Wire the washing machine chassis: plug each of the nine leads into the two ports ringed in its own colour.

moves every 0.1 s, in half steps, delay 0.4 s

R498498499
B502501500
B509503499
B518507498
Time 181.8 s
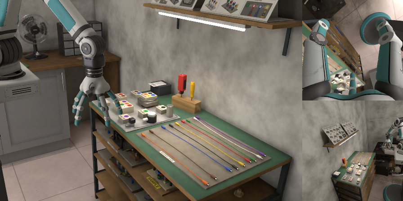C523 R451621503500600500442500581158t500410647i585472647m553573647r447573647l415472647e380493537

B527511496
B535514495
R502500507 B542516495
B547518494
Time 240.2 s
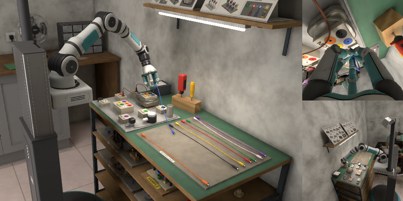C523 R506671718531587461557450435006t500490641i510496646m507508644r493509644l490496645e437561673

R499516497
R499512497
R499510497
R499508497
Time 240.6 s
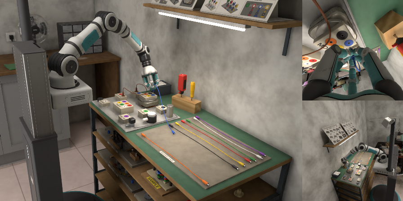C523 R506673718529589464558454433006t500489642i510496646m507508644r493509644l490496645e437560672

R499510497
R499514497t500511493m470472458l541515451
R501518496
R502522494t500510494r530470456l541515452
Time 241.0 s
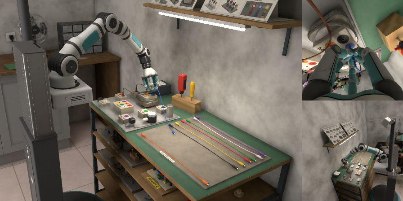C523 R506677718528589464558454433006t500490642i510497646m507508644r493509644l490496645e438562673

R502526492
R503526490
R503526490t500520483i459512457m477466461r523467460l540512458
R503522490
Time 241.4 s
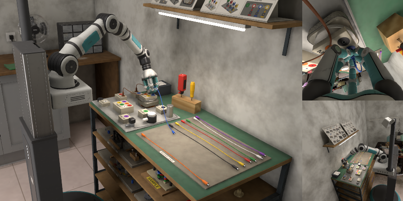C523 R506679718528589464558454433006t500490641i509497645m507509644r493509644l490496645e439563674

R502510494
R499500496
R499498496
hold
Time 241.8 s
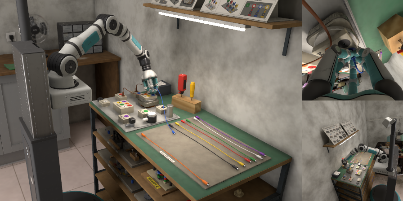C523 R506680718529589465558455433006t500492640i510500645m505511644r494511644l490498644e439564674

hold
R501496496
R501494496
hold
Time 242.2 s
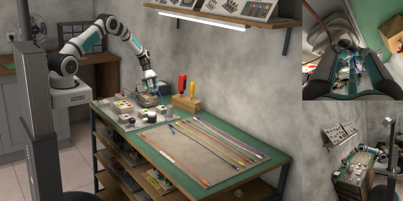C523 R506680718528589464558455433005t500492639i510499645m506510644r493510644l490498645e439564674

hold
Rt500510493i475508481m486480483r514481483l524508482
Rt500501500i499500500m500499500r500499500l501500500
Rt500499500i501500500m500501500r500501500l500501500
Rl500500499
Rt500500499m500500499r500500499l500500499
Rt500500499i500500499m500500499r500500499l500500499
Rt500499499i501500499l500500499
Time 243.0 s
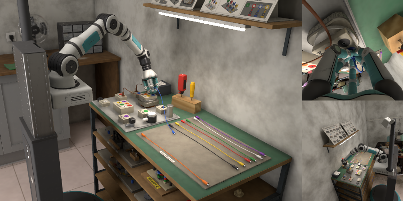C523 R506679718528589464558455433007t500490640i510497646m507510645r493510645l489497645e439563674

Rm500500499r500500499
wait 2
R499494497
R497490497
R497476495l501501499
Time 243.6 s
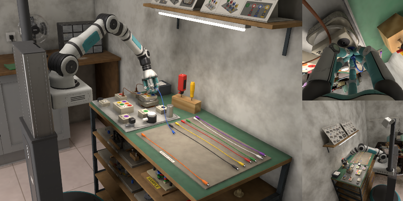C523 R506679718528589464558454433012t500488640i513497645m508512645r491512645l487496645e439563674

R499456491
R507440471499496502500i499501500
R517440434498488508500t500497503i502499500m503503501r498503501l496499501
R528452404493470515500t500494505i506497501m504505502r497504502l493497502
R533468391488450524500t500493505i507497501m504507502r496506502
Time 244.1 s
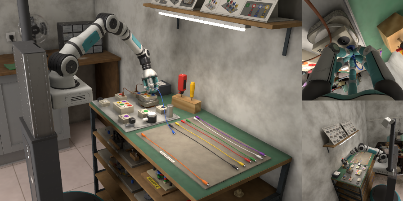C523 R506677718528589464558454433012t500488639i514497645m508512644r491512644l487496645e438562673

R530484392486436529500t500494504m502504501r497504501l495498501
R527494402486432531500
R527498410486430531500
R525498416486430531500t500499501
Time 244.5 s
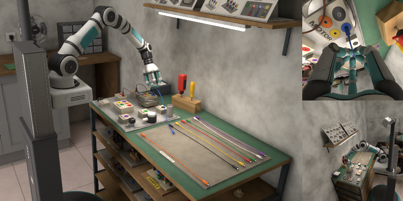C523 R509666706527590465568456441017t500485642i515496645m510514645r490514645l485496645e437551664

R524498417488428530500
R523498421490428530500
R522498423491428529500
R522502425492428527500
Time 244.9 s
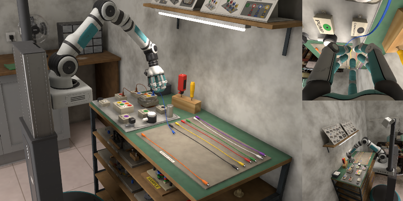C523 R515664685523592469594471485027t500479646i520494646m512518646r487518646l480494646e440543652

R522506425492426527500
R522510423492426527500
R522514423492426525500
R522520425495426523500
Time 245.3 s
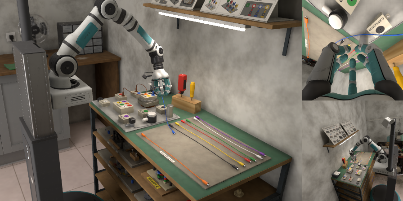C523 R520664669518595473593493537027t500479647i520494646m512518646r487518646l480494646e442540643

R520528424497426524500
R522536423497424524500
R524548419497424522500
R524560417498426520500
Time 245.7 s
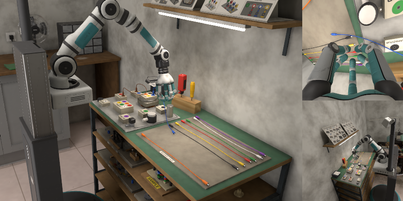C523 R525667653514596476560511579027t500479647i520494646m512518646r487518646l480494646e446540636

R520566423499436516500
R516560436500454513500
R510542457500474506500
R504520482
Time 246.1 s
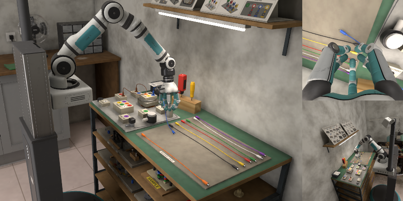C523 R530675637508598480508519598027t500479647i520494646m512518646r487518646l480494646e453544629

hold
hold
R498496499
hold
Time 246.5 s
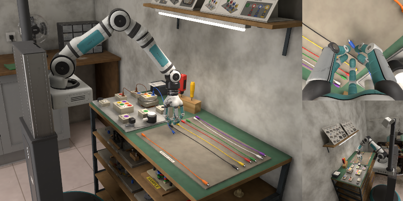C523 R534687624505598483472518594027t500479647i520494646m512518646r487518646l480494646e461552623

hold
hold
R497498501
hold
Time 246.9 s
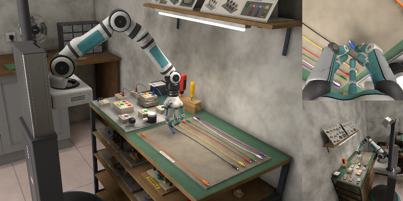C523 R534688623506598483471518594027t500479647i520494646m512518646r487518646l480494646e461552623

R498498499
hold
R499502497
R499518497
R499538497500502500500
R499542497
R498534499
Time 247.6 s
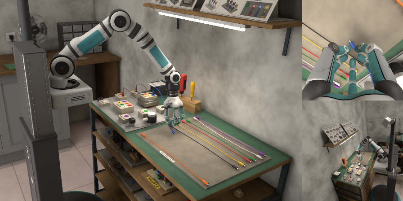C523 R534688623506598483471518594027t500479647i520494646m512518646r487518646l480494646e461552623

R498524499
R498518499500500500500
R500510500
R498506499
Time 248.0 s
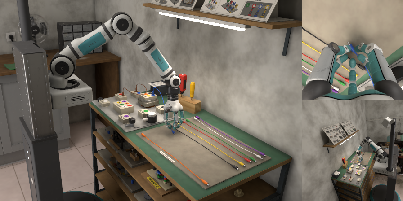C523 R534694623505598482472518594027t500479647i520494646m512518646r487518646l480494646e464556623

R497502497
R498502493
R501502492
R501502492t500498501
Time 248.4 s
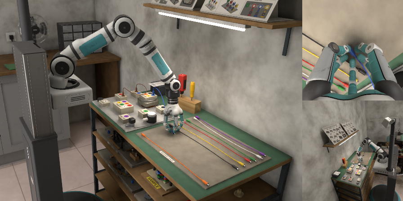C523 R534699623505598482472518594027t500479646i520494646m512518646r487518646l480494646e466559624

hold
hold
Rt500498501
Rt500498501
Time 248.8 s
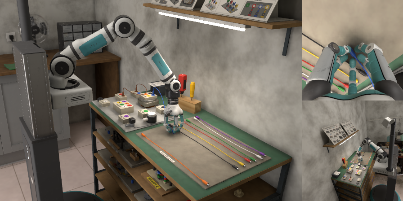C523 R534699622505598482472518594026t500480646i520494646m512518646r487518646l480494646e466559623

Ri498500500m500499500l501500500
R497500495t500499500i495501500m498496500r502497500l504501500
hold
R498500493i495501500m498496500l504501500
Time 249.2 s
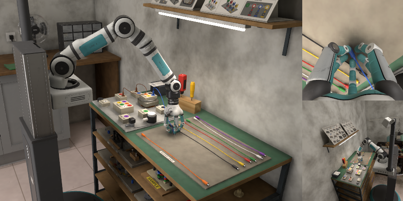C523 R535699622505598482472518594027t500479646i520494646m512518646r487518646l480494646e467559623

R500498494i495502500m497496500r502497500l504501500
Ri495502500m499500500r500501500l504501500
R499496496i495502500m500501500r500501500l504501500
R499494497i495502500l504502500
R498490499i494502499l504502500
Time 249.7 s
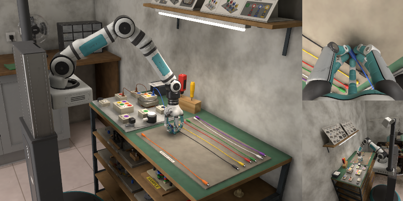C523 R535699621505598482472518594023t500478646i516495647m511514647r489516646l483495646e467559622

R498490499i495501500l503501500
R498488499t500513494i481506487m488484489r511484490l518505488
R498482499t500525484i466511468m479470472r521471474l534510470
R498472499t500533475i461513452m474464457r526465459l540513455
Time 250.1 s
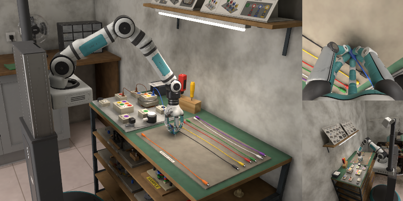C523 R535699620505598482472518594024t500478646i511497647m511515647r488516646l487496647e467559622

R498460499t500525480i463513457m478468462r522470465l537513459
R500454500t500493505i502500504m503503504r496505505l498500503
R500468500t500493506i501501506m501502505r498503506
R498488499m500501504r499502505
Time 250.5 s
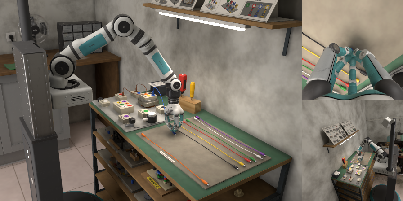C523 R535696620505598482472518594007t500487642i503498644m506509643r494509642l493498644e465557622

Rt500500502m497497501r502498502l503502503
Rt500504500m495494499r504495499l505502502
Rt500505500m494492501r504494499
Ri501501500m495494501r503496501l503502500
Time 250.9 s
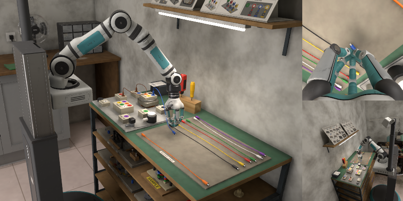C523 R535689620505598483472518594011t500484645i505498647m507510646r493510645l491497646e462553621

Rt500499499i513497498m502503496r498503498l492498496
Rt500495499i514496497m504506495r496506498l487497498
Rt500492499i520495499m508511497r494509497l485496498
Rt500490500i515496499m508511498r493511500l486496499
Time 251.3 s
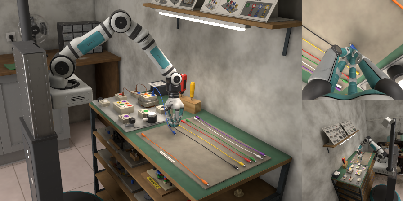C523 R535689620505598482472518594010t500485647i506497650m507510650r493510648l492497650e462553621

Rt500490500i512496499m507510499r493510500l489497499
Ri506498499l493498499
Rr497504500
hold
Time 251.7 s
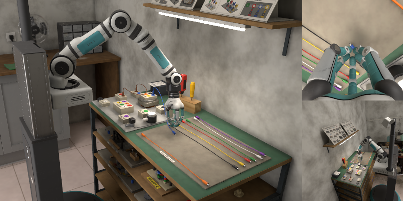C523 R535689620505598482472518594019t500481646i517495647m509514648r491513647l483494648e462553621

Rm501500500r499501500
Rm501500500r499500500
R499492496
R500484494
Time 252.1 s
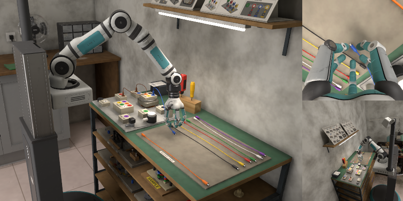C523 R535689620505598482472518594041t500471646i528491647m516523647r484523647l473491647e462553621

R497484501
R494490511
R493494517
R495496517500502500500
R496496511
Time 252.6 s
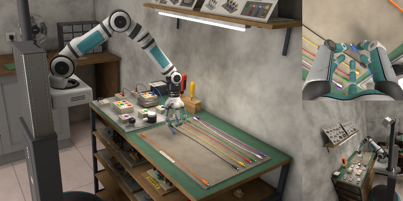C523 R535687620505598482472518594042t500471646i528491647m517523647r483523647l472491647e462552621

hold
hold
hold
Rt500502500i497501500m498498500r502498500l503501500
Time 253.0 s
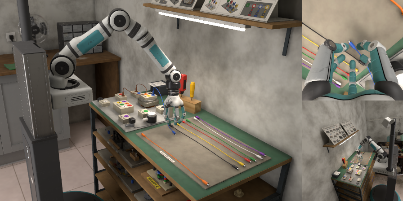C523 R534686623505598482473518594042t500471646i528491647m517523647r483523647l472491647e461551623

Rt500505500i495501500m497496500r503496500l505502500
Ri494501500m497496500r503496500l505502500
Rt500505500i494502500m497495500r503496500l505501500
Rt500502499i495502498m498496498r503496498l505501498
Rt500510495i485505492m491487492r509487492l515505492
Rt500501500i499500500m500499500r501499500l501500500
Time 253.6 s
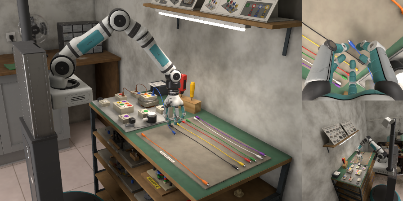C523 R534686623505598482473518594038t500473646i526492647m516522647r484522647l474492647e461551623

Rt500505498i492502497m495494497r504494497l507502497
Rt500508496i488504493m493490494r507490494l512504493
Rt500497502i504499502m502503502r498503502l496499502
Rt500495503i509497504m505507504r495507504
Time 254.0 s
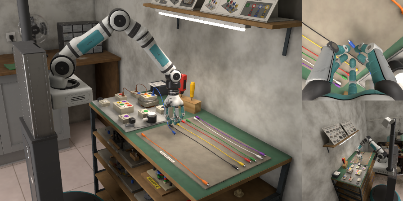C523 R534686623505598482473518594024t500479645i518494645m511516645r489516645l482494645e461551623

hold
hold
hold
hold
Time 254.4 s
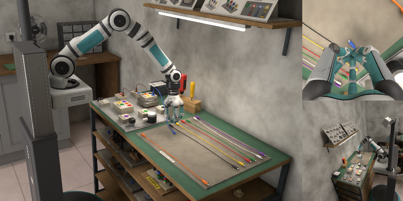C523 R534686623505598482473518594009t500485643i510496641m507509642r493509642l490496641e461551623

R499528496501492498500
R500554494501484498500
R500556494500488500500
R501536498
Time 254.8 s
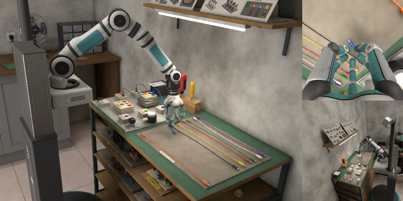C523 R534686623505598482473518594026t500479646i520493646m512517646r487517646l481494646e461551623

R498524499
R496518499
R498510499
R500504500
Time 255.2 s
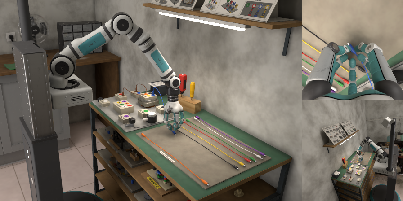C523 R535695622506598483466518592027t500479646i520493646m512517646r487517646l480494646e464556623

R501502498
R500502494
R501502492t500499501
R501502492
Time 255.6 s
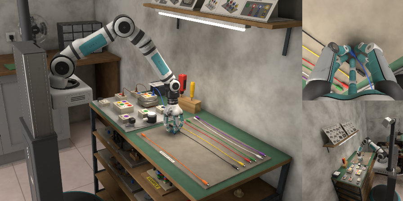C523 R534699622507598483466518592026t500479646i520493646m512517646r487517646l480494646e466558623

hold
Rt500498501
Rt500498501
hold
